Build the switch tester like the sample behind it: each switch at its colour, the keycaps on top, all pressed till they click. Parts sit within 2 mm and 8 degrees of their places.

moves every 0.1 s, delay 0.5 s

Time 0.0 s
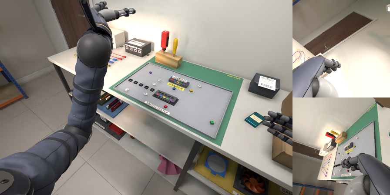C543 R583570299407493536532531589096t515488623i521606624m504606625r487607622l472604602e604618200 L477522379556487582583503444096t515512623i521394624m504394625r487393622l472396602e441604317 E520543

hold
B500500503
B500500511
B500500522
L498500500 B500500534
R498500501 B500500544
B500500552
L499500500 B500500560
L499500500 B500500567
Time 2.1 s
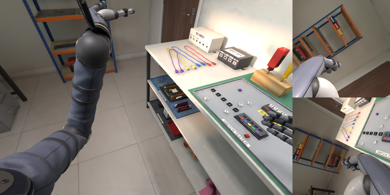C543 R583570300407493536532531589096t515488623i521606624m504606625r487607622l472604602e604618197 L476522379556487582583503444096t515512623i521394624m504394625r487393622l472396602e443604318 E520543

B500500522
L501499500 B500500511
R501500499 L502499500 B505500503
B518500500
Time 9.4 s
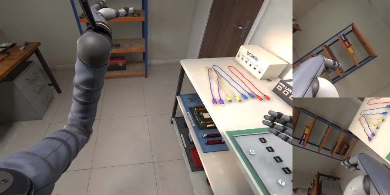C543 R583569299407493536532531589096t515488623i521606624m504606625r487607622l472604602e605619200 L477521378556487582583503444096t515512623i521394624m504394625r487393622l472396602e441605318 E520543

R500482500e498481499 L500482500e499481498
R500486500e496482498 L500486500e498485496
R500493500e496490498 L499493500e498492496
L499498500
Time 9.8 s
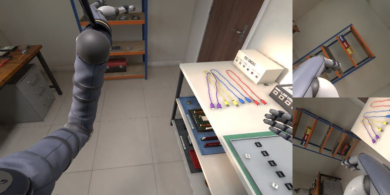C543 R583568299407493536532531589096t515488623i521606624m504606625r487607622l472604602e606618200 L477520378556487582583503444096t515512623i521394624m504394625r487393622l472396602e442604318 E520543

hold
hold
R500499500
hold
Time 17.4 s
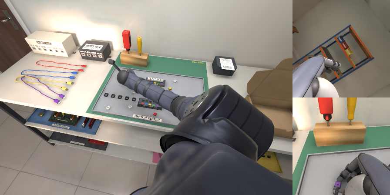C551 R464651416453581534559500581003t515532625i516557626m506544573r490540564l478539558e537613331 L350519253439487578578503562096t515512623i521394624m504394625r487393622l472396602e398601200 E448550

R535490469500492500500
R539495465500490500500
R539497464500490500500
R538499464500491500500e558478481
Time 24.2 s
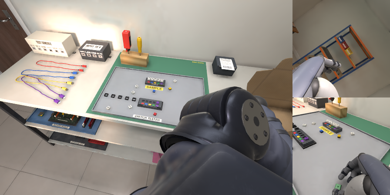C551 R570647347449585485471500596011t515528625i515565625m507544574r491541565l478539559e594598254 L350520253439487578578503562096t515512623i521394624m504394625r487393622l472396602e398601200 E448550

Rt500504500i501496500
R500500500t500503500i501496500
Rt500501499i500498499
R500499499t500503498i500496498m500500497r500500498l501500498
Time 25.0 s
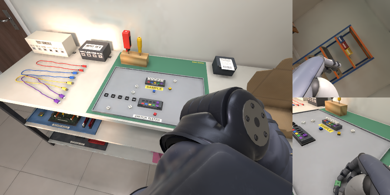C551 R570651348449585485471500596003t515535625i516561626m507544574r491541565l478539559e593600255 L350520253439487578578503562096t515512623i521394624m504394625r487393622l472396602e398601200 E448550

R478477507500505500500t501506498m500500497r500501498
R465485511500510500500
R456492513500512500500
R453497514500513500500
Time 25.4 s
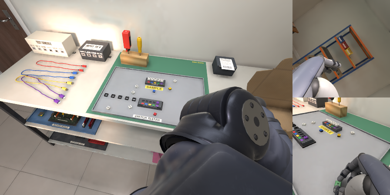C551 R570647347449585485471500596002t515535624i516560626m507544571r491541563l479539556e594599255 L350520253439487578578503562096t515512623i521394624m504394625r487393622l472396602e398601200 E448550

R453499515500513500500t500504499
R453500515500513501500e479528510
R453500515500513501500m500500501e470535512
R453500514500513500500e471532516
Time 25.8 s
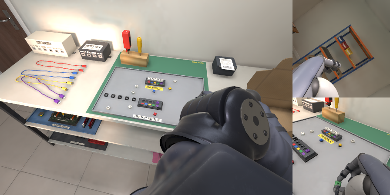C551 R559639351448585490481500598001t515536624i516560626m507544567r490541560l479540555e595597254 L350520253439487578578503562096t515512623i521394624m504394625r487393622l472396602e398601200 E448550

R453501514500514499500e478525521
R455503514501515499500e482520525
R462506513501511500500e483516523
R471511510500507500500e486511518
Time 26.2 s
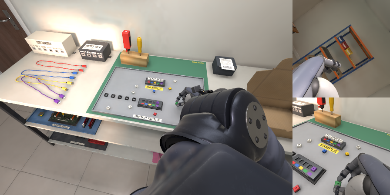C551 R538638358447585499500501600001t515536624i516559626m507544567r490541560l479540555e589605257 L350520253439487578578503562096t515512623i521394624m504394625r487393622l472396602e398601200 E448550

R484515506e497503511
R495516501500501500500e502499502
R501510499
hold
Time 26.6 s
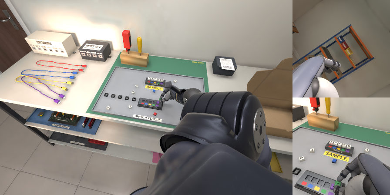C551 R518639364448585511520500598001t515536624i516559626m507544568r490541560l479540555e579617265 L350519253439487578578503562096t515512623i521394624m504394625r487393622l472396602e398601200 E448550

hold
hold
R500501499500504500500e500500499
R501501498500507500500e499500498
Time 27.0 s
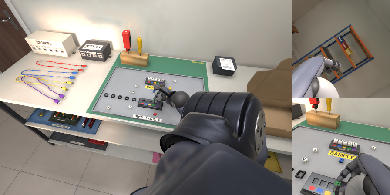C551 R512645366449585513524500597001t515536624i516559626m507544568r490541560l479540555e576619270 L350520253439487578578503562096t515512623i521394624m504394625r487393622l472396602e398601200 E448550

R501501498500505500500
R500502499500502500500t501504499i500496499
Rt500501500i500499500
R500502501t500499500i500501500
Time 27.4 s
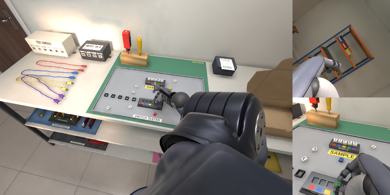C551 R512646366449585513525500597001t515536624i516559626m507544568r490541560l479540555e576619270 L350520253439487578578503562096t515512623i521394624m504394625r487393622l472396602e398601200 E448550

R500502500t500498500i500502500
Rt500497500i500503500
Rt500495500i500505500
Rt500495500m500500502r500500502l500500502
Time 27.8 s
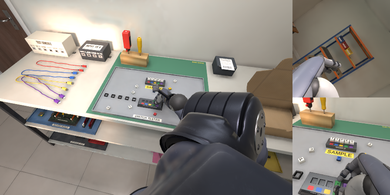C551 R512646366450585516531500595001t515536624i516560626m507544568r490541560l479540555e575620269 L350520253439487578578503562096t515512623i521394624m504394625r487393622l472396602e398601200 E448550

R500496501i499502500m500499503r500498503l500499503e503499504
R500492502t500505500i500494500m499499505r500499505l500499504e504499506
R500493501t500505500e502499504
Rt500505500i501492499
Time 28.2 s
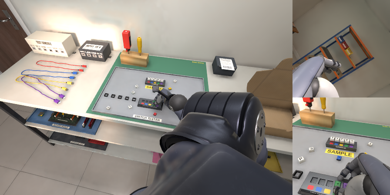C551 R512647366450585516531500595005t515533624i516562626m507544568r490541560l479540555e575620269 L350520253439487578578503562096t515512623i521394624m504394625r487393622l472396602e398601200 E448550

Rt500504500i501493500
Rt500504500i501494500
Rt500504500i501494499
R500502500t499504500i500496499
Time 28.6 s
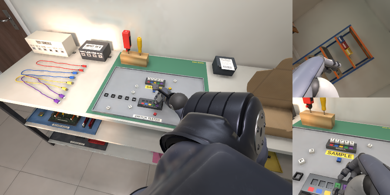C551 R512645366450585516531500595005t515532624i516562626m506543573r491540565l479539559e576619270 L350519253439487578578503562096t515512623i521394624m504394625r487393622l472396602e398601200 E448550

R500507500t500505500
R500511499t500501500
R501514499t500505498i501494498m500500499r500500499l500500499
R502518499m501500497r500500497l501500497
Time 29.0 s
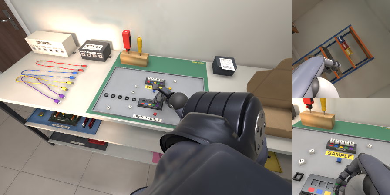C551 R512644366450585516531500595000t515537624i517553626m506543574r490540566l479539559e576619270 L350520253439487578578503562096t515512623i521394624m504394625r487393622l472396602e398601200 E448550

R502521499i501494498e502499497
R502523499m500500497r500500497l501500497e504498500
Re502499499
R501520499t498505499i500496499m500500498
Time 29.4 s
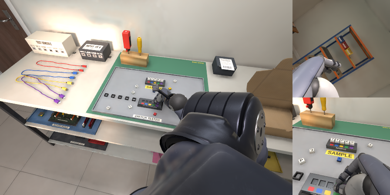C551 R512646367449584517531499595000t516539625i516552626m506543574r490540566l479539559e575620270 L350520253439487578578503562096t515512623i521394624m504394625r487393622l472396602e398601201 E448550

R500506499t499502500i500499500m501500500r500500501l500500501
R500492500t500499500i500501500m500500502
R502484504t500497500i500501499m500500502
R506481507500501500500t500495500i499503500
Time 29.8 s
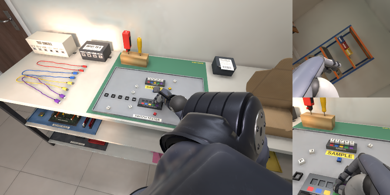C550 R512647368448583519531497595000t518538625i517551625m506543570r491540562l479539556e577619271 L350520253439487578578503562096t515512623i521394624m504394625r487393622l472396602e398602202 E448550

R510487510500505500500t499490500i498515501m500500502r500500502l500500502
R513494513500510500500t499493500e493505506
R513498515500514500500t499495500i499511499m500500502e486509503
R513499515501516500500t499499500r499500502l500500501e480512502
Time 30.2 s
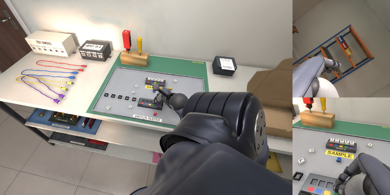C551 R513644366450585516531500595000t517538625i517551625m507543571r491540563l479539556e578618270 L350520253439487578578503562096t515512623i521394624m504394625r487393622l472396602e398601200 E448550

R514500516501517500500m500500501l500500501e478513503
R515500516500518500500e478512506
R516500518500517500500
R517501519501517500500
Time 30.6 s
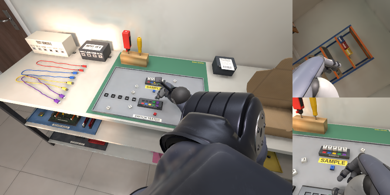C551 R517640372451585521541500591009t516529625i516562626m506543573r491540564l479539558e577619274 L350519253439487578578503562096t515512623i521394624m504394625r487393622l472396602e398601200 E448550

R516502518501517500500
R514502516500517500500e480508514
R512501515500518500500e486505517
R511502514501517500500e487504517
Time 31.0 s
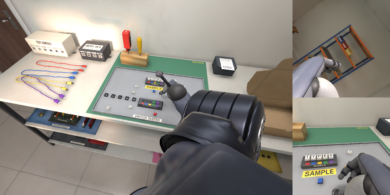C551 R524640379458584534563500578011t515529625i516565625m507543574r490540566l479539559e568624276 L350520253439487578578503562096t515512623i521394624m504394625r487393622l472396602e398601200 E448550

R513506516500512500500e491502513
R515510516500506500500
R510513511500503500500
R503515503
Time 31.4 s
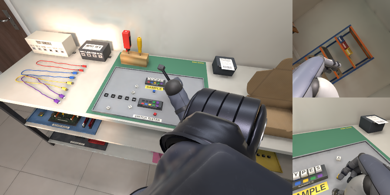C551 R531640387468584544581500559011t515529625i516565625m507543574r490540566l479539559e559628281 L350520253439487578578503562096t515512623i521394624m504394625r487393622l472396602e398601200 E448550

R500510500
hold
hold
hold
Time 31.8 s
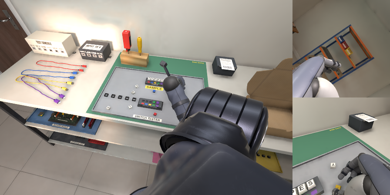C551 R537644394475584548589500546011t515529625i516565625m507543574r490540566l479539559e556629287 L350520253439487578578503562096t515512623i521394624m504394625r487393622l472396602e398601200 E448550

R500505499
R500509499
R500509499
R500507499t500506500i500496500
R500505500
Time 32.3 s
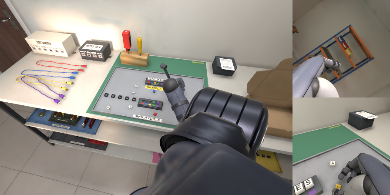C551 R537647394475584549589500546011t515529625i516565625m507543574r490540566l479539559e555629286 L350520253439487578578503562096t515512623i521394624m504394625r487393622l472396602e398601200 E448550

Rt500507499i500495500
Rt499506499i500495500
Rt500501500i500499500
Rt500505498i501495498m500500499r500500499l500500499
